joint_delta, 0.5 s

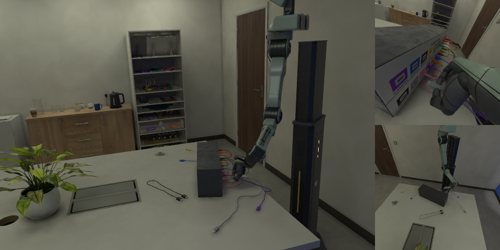R joints -100 12 60 -36 -100 158, 170 397 818, 30 20 -93, 65 -76 5, 3, tips 23 39 129, 24 68 131, 8 54 76, -14 52 67. Torso joints 831. Base. Camera -638 1734 1574, 63 -73 -26, -77 -64 -5

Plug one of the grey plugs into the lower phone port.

R500499504499498499497t499507498i501493497m500500500r500500501 T466 B500500500
